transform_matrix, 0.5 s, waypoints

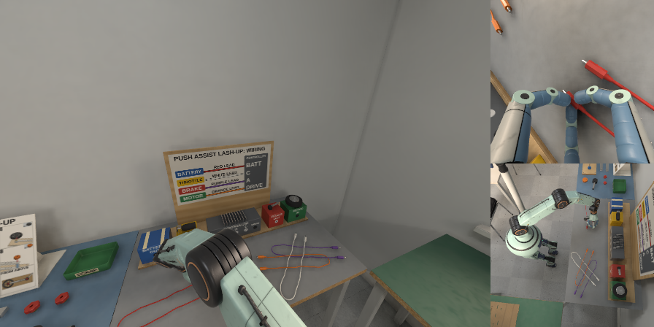R 543 173 11, 6 -50 -86, -8 86 -51, 10, tips 0 -11 130, 12 5 133, -13 6 133. Base. Head -19 23. Camera 61 180 739, 87 -30 -39, -33 -94 0
matrix: -0.995 -0.079 0.058 0.543 -0.098 0.858 -0.504 0.173 -0.010 -0.507 -0.862 0.011; gripper: 0.010; thumb: 0.000 -0.011 0.130; index: 0.012 0.005 0.133; middle: -0.013 0.006 0.133
base: 0.000 0.000 0.000
head: -0.337 0.404

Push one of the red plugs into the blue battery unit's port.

matrix: -0.959 -0.185 0.214 0.549 -0.271 0.819 -0.506 0.194 -0.082 -0.544 -0.835 0.066; gripper: 0.000; thumb: 0.000 -0.010 0.130; index: 0.000 0.002 0.125; middle: -0.003 0.002 0.125
head: -0.339 0.402
